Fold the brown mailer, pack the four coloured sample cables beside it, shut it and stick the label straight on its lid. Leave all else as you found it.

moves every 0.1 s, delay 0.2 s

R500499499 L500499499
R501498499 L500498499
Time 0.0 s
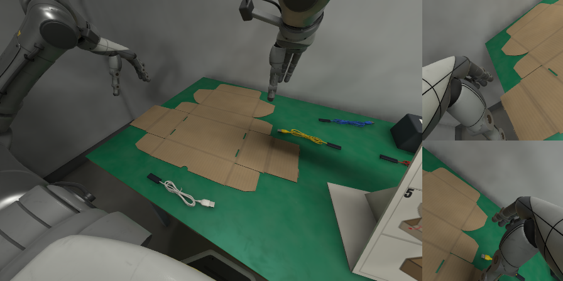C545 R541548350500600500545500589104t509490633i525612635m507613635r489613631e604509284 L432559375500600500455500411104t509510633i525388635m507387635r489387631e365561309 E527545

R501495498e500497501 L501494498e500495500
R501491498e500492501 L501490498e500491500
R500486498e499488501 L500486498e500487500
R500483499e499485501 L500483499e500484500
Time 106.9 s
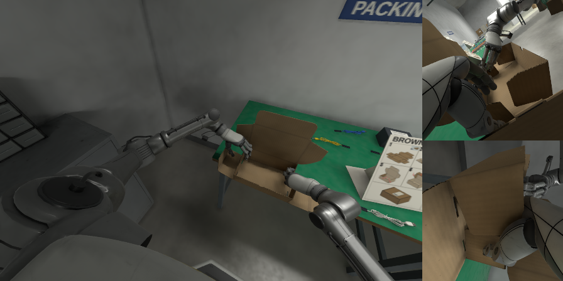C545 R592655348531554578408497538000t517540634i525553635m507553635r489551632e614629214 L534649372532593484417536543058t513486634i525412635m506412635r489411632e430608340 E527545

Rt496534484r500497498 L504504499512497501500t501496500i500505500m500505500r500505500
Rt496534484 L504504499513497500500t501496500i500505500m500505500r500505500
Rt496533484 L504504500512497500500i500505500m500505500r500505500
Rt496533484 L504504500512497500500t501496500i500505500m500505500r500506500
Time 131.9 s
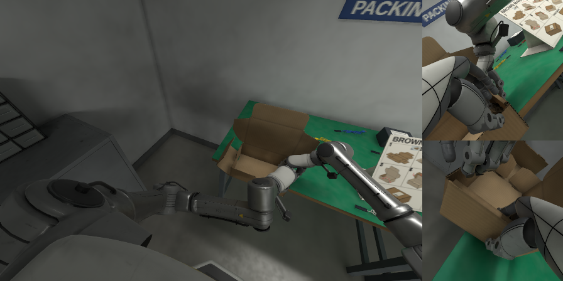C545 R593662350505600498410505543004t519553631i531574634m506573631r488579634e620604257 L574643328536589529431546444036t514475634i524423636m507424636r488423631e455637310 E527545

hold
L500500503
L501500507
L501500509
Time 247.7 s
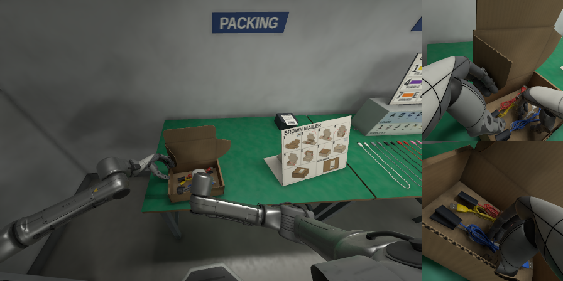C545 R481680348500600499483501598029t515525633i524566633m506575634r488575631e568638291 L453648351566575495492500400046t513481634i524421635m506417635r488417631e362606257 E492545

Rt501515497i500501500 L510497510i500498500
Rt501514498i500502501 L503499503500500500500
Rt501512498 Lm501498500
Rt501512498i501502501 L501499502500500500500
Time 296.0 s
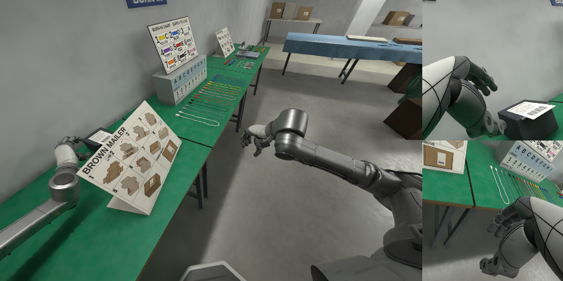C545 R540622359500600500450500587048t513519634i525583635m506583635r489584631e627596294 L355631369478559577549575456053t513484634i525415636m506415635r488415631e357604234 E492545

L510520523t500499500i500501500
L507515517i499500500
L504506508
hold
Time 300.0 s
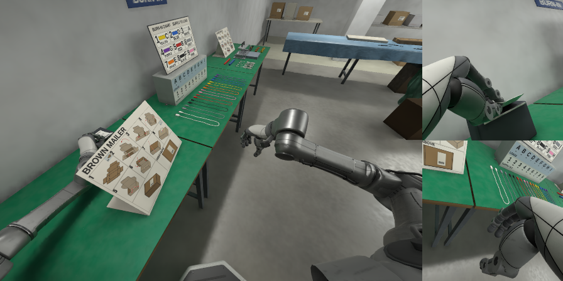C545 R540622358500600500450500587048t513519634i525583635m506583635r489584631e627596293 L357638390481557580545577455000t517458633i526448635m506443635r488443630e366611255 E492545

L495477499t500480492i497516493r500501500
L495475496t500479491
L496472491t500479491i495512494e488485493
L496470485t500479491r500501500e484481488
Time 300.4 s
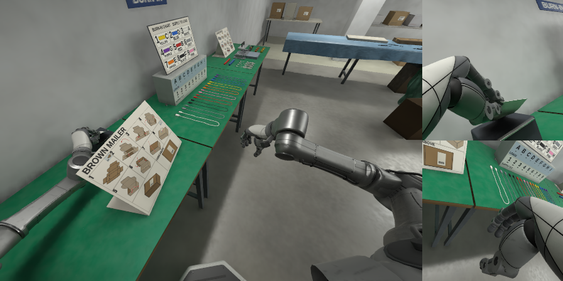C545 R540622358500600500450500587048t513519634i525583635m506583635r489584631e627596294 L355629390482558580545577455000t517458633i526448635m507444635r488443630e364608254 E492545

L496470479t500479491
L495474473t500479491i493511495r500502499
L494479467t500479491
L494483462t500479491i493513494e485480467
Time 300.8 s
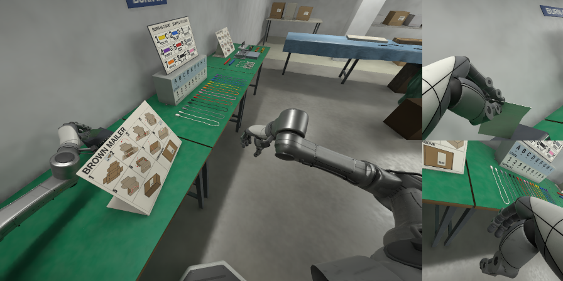C545 R540622358500600500450500587048t513519634i525583635m506583635r489584631e627596294 L353617383482558580545577455000t517457633i528449635m507443635r488444631e357601248 E492545

L494486460t500480492i495515493e486478466
L495489469t500480492i497516493r500499501
L498495485t500480492
R501500500 Lt500480492
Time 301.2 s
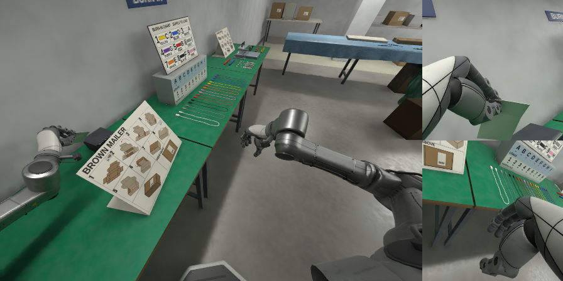C545 R540622359500600500450500587048t513519634i525583635m506583635r489584631e627596294 L351610368481558580545577455000t517457633i524446635m507444635r488445629e350592234 E492545

Lt499480492i500518492m499506497r500501500
Lt499480492m499505497
Lt499480492r500502499 B498501502
Lt499480491i498516493 B492504508
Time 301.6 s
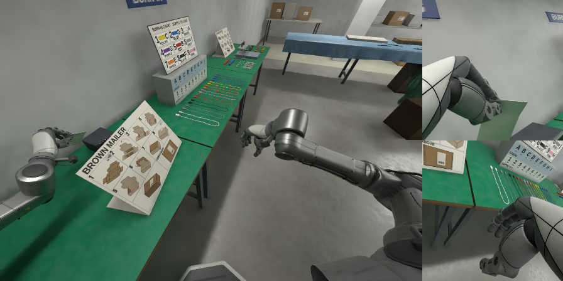C545 R540622359500600500450500587048t513519634i525583635m506583635r489584631e627596294 L350610366482557580545577455000t517457633i522446635m507445635r488445630e350590230 E492545

Lt499480491i497515493m499507496 B483509517
Lt498480491 B474513527
Lt498480492i499516493m500506497 B466517536
Lt498480492i497513494 B459521544
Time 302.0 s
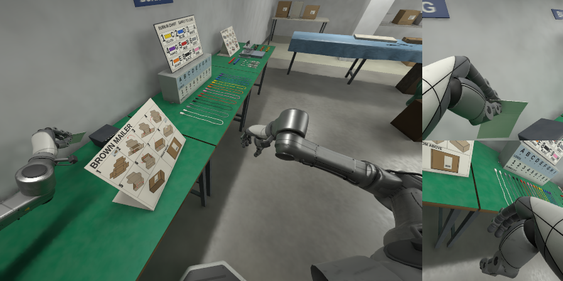C545 R540623358500600500450500587048t513519634i525583635m506583635r489584631e628596292 L350610365481558580545577455000t517457633i523447635m506445635r488446630e349590232 E492545

Lt498479492 B452524550
Lt498479492 B446526556
Lt498479492i495510496m499507496 B442528561
Lt498479491i494509496 B439529565
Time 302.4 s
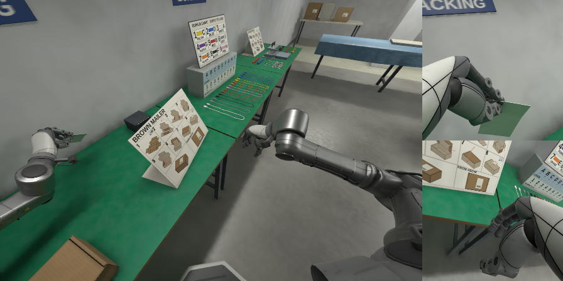C545 R540623358500600500450500587048t513519634i525583635m506583635r489584631e630596293 L350610365481558580545577455000t517458633i528449635m507444635r488446630e351590235 E492545

Lt498479492i494510496 B437530566
Lt498480492i495512495 B437530565
Lt498479491i497513494 B439529564
Lt498479491i497513494 B441528562
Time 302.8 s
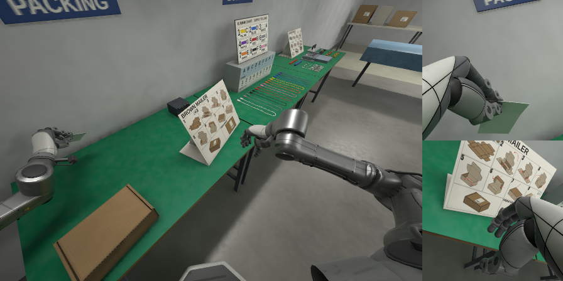C545 R540622358500600500450500587048t513519634i525583635m506583635r489584631e631596294 L350610366482557580545577455000t517458634i524448635m507444635r488446630e352590237 E492545

Lt497479491r501501500 B445527557
Lt497479491i495510495r501502499 B451524551
Lt497480492i497513494 B458521544
Lt497480492i496514494 B466517537
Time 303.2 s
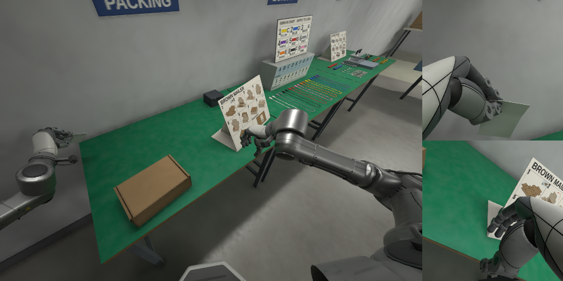C545 R541622359500600500450500587048t513519634i525583635m506583635r489584631e630596295 L350610366482557580545577455000t517457633i524447635m507444635r489446630e351590237 E492545

Lt497480492i495512495 B473514528
Lt497480492i496514494 B482509519
Lt497481492i498516493 B491505510
Lt497480492i495513495
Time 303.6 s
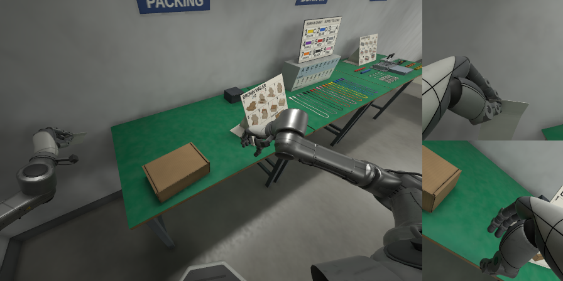C545 R541622359500600500450500587048t513519634i525583635m506583635r489584631e629596295 L350610367482557580545577455000t517457633i524446636m506445635r489447629e351590234 E492545

L502499501t497480491i494509496
Lt497480491i495511495
Lt497479491
Lt497479492m499506497
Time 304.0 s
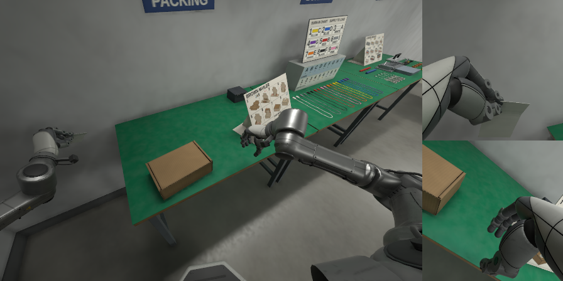C545 R540623359500600500450500587048t513519634i525583635m506583635r489584631e627596293 L350610366482558580545577455000t517458633i526448635m507445635r489446629e349590230 E492545

Lt497479492
Lt497480492
Lt497480492i495512495
Lt497480492
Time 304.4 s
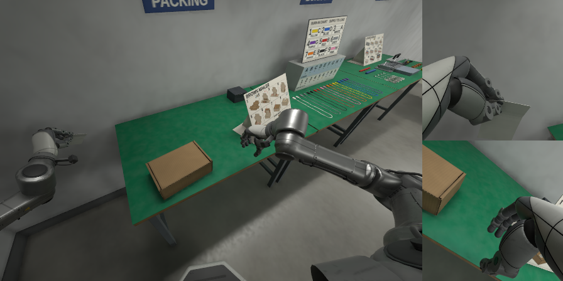C545 R540622359500600500450500587048t513519634i525583635m506583635r489584631e627596294 L350610366481557580545577455000t517457633i527447635m506444635r489446629e350590231 E492545

Lt496481492
L516499495501501499500t496484494i497511496m500505497
L536499490503503497500t495486495i497510496
L549499487504505496500t495487496i497508497m500504498e506514496
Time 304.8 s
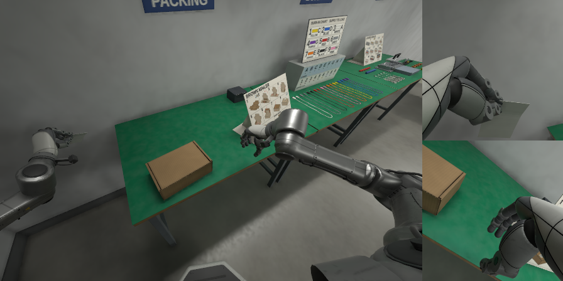C545 R540622359500600500450500587048t513519634i525583635m506583635r489584631e627596294 L351610366482557580545577455000t517458633i525447635m506445635r489447629e350590230 E492545

L552500486505505496500t495488495i497507497r499500500e507516498
L552500487505505496500t495488495m500503498e509519499
L551501487505505496500t495488495e512523500
L551500487504505496500t495488496i499505499e513523501
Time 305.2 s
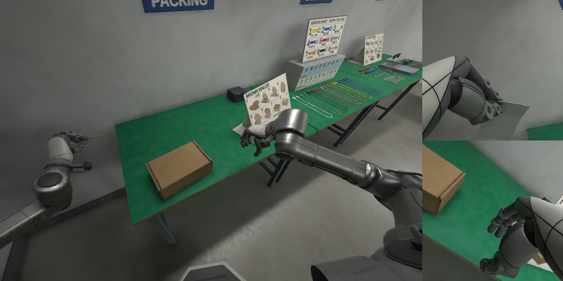C545 R540622359500600500450500587048t513519634i525583635m506583635r489584631e627596294 L371610361490553584546577457000t517459634i525448635m506445635r489447629e352595228 E492545

L552500487504505496500t495487496m500502499e514524502
L552500487505505496500t495488496e516525504
L551501487505506496500t495489496m500504498r500498501e517525504
L551500487504506496500t495490496i498507497e519526505
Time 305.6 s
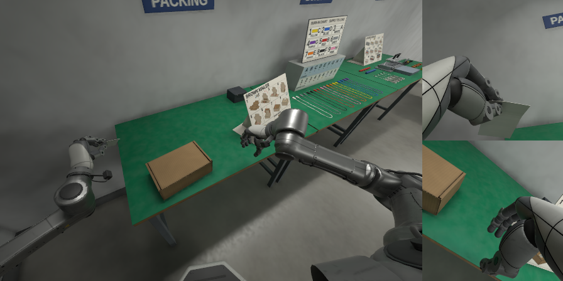C545 R540622359500600500450500587048t513519634i525583635m506583635r489584631e627596294 L393610356499548588548577458000t517458633i525447635m506444635r488447629e357605228 E492545

L551500487504505496500t495490496m500504498e521527506
L551500487505505496500t495490496e523526507
L551500487505506496500t495490497i498507498e525526507
L551501488504506496500t495490497e526525507
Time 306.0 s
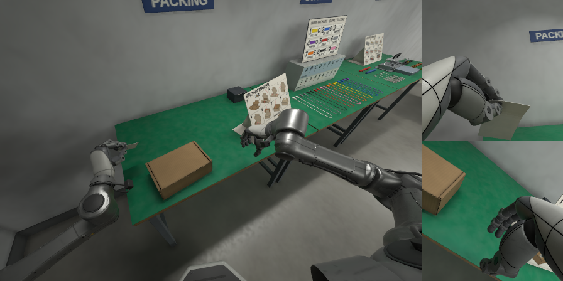C545 R540622359500600500450500587048t513519634i525583635m506583635r489584631e627596294 L415610350507542590550577460000t517458633i525447635m506444635r488445630e365616230 E492545

L551501488504505496500t495490497e528525508
L550502492504505496500t495490496e530524511
L551505498504505496500t495490496e533524516
L548508509t495489496e536521523
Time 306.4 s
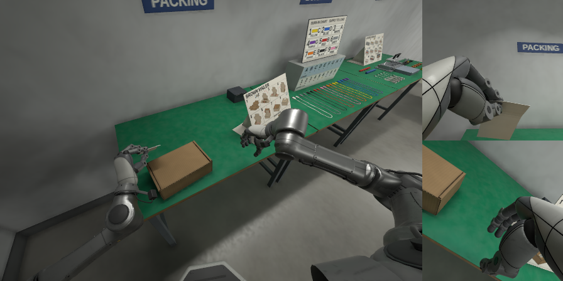C545 R540622359500600500450500587048t513519634i525583635m506583635r489584631e627596294 L437610345516536592551577461000t517458634i525447635m506444635r488445630e377628233 E492545

L544512520t495489496e537518529
L530510518t495489496
L513504507t495489496
L501500500500501500500t495489496
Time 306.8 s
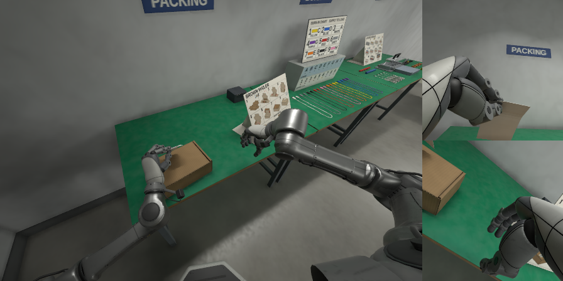C545 R540623359500600500450500587048t513519634i525583635m506583635r489584631e627596294 L457614351520532593552576462000t517458633i525447635m506444635r488445630e392637241 E492545

L498499498t495489496
Ri500499500r500499500 Lt495489496
R487498504499493499500t501504500i500496500m500497500r500496500 L498507500499502500500t495489496
R470497509498483499500i500495500m500496500r500495500 L498517500498503500500t495489496
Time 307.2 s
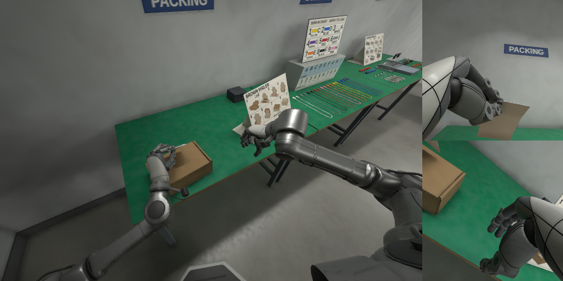C545 R540622359500600500450500587048t513519634i525583635m506583635r489584631e627596294 L459615352520532592552576462000t517458633i525447635m506444635r488445630e395638244 E492545

R460496512497477498500t501504500i500495500m500496500r500495500 L498520498499503500500t495489496
R458495513497475498500t501503500i500495500m500496500r500495500 L501516494t495489496
R459494512497475499500t500503500i500497500m500496500 L503513491t495489496
R460495511497476499500t500503500 L504512490t495489496e500501496
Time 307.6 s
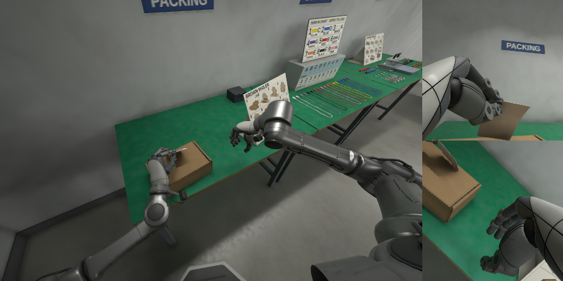C545 R528622363503600497430504571039t514523634i525577635m506578635r489578631e621594303 L459621351523534591550576459000t517458633i525447635m506444635r488445630e393638242 E492545

R461495511497476499500t500501500i500499500m500501500 L504512491t495489496
R461495511498475499500t500505499i500496499m500499500 L503512492t495489496
R461495511498475499500t500500501i500500501m500499500 L502513493t495489496
R461496511497476499500t500501500i500499500m500499500 L502513494t495489496
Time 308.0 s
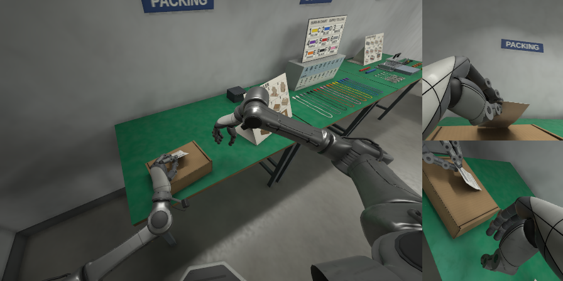C545 R511620368507600494409509541034t514525634i525574635m506576635r489575631e607590318 L461627348523534591550576459000t517458633i525447635m506444635r488445630e393638239 E492545

R460495512497477499500t500499500i500502500r500501500 L502514494t495489496
R460495512497476499500r499500500 L502514494t495489496
R457496509498476499500r499500500 L501510496t495489496
R455499504498477498500r500499500 Lt495489497m500503499
